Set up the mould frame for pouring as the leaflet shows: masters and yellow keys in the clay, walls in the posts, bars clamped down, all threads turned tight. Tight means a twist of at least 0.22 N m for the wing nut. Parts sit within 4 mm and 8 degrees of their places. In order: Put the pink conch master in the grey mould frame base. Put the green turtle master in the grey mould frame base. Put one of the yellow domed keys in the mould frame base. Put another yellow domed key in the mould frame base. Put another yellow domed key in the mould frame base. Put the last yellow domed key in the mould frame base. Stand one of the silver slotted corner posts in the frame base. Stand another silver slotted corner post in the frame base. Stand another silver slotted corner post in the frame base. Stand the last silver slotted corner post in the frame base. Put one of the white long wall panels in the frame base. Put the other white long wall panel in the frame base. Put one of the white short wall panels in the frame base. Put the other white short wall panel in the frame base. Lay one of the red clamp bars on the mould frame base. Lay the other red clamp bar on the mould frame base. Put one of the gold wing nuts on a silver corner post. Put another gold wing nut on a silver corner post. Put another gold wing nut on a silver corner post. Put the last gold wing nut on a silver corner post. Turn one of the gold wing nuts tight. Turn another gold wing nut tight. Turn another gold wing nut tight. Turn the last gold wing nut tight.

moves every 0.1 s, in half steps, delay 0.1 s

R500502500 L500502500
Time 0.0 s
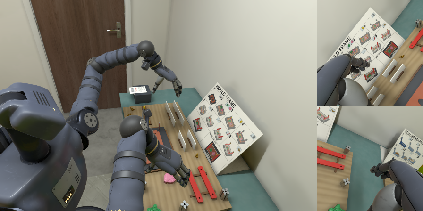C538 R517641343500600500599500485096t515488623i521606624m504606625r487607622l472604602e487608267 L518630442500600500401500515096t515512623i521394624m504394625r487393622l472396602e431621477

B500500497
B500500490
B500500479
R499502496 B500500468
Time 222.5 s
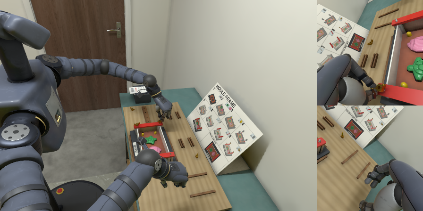C538 R524664349501600500590500543033t515523624i524571625m506571626r490540566l479539559e455618272 L519682453505600496422507562000t514463624i517451625m506457570r490460563l481464559e431640513

L496502498
hold
L502504496
hold
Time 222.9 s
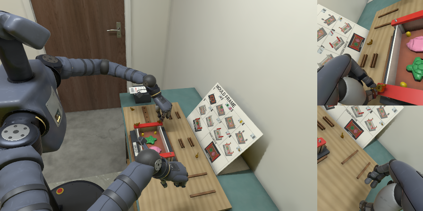C538 R524664349501600500590500543033t515523624i524571625m506571626r490540566l479539559e455618272 L518682453505600496422507562000t514463624i517451625m506457570r490460563l481464559e431640513

L503504500
L500504503
hold
L498504501
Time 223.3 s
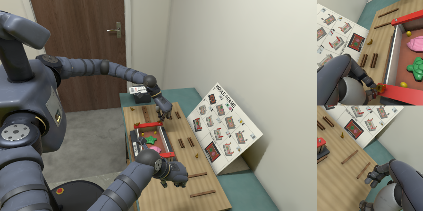C538 R524664349501600500590500543033t515523624i524571625m506571626r490540566l479539559e455618272 L518683453505600496422507562000t513463624i517451625m506457570r490460563l481464559e431640513

L500506500
hold
L500504500
hold
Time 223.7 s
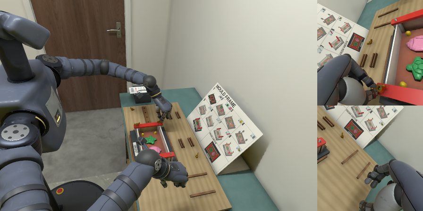C538 R524664349501600500590500543033t515523624i524571625m506571626r490540566l479539559e455618272 L518683453505600496422507562000t513463624i517451625m506457570r490460563l481464559e431640513

hold
Rt500499500i500502501
Rt500492501i499510502m499491494
Rt500480502i496522502m499478478
Rt500471499i496529498m500474459
Rt500474497i493523496m500483461
Ri494513496
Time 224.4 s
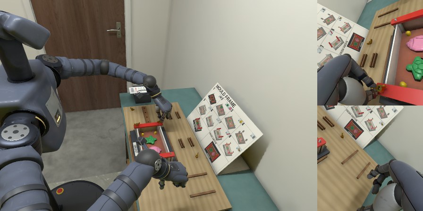C538 R524664349501600500590500543057t515499625i520597626m505545593r490540566l479539559e455618272 L518683453505600496422507562000t513463624i517451625m506457570r490460563l481464559e431640513

Rm501500488
Rm501500495
Rt500499500m500501497
hold
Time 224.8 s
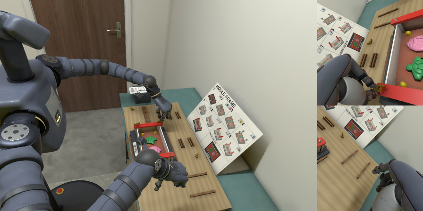C538 R524664349501600500590500543071t515488623i515606623m506543575r490540566l479539559e455618272 L518683453505600496422507562000t513463624i517451625m506457570r490460563l481464559e431640513

hold
Rt500510501i500489502 Lt502489496i501508497l500501501
Rt500511501i500482502 Lt501497499i501502499l500500501
Rt500513501i500483502 Lt500501500i500499500l500499500
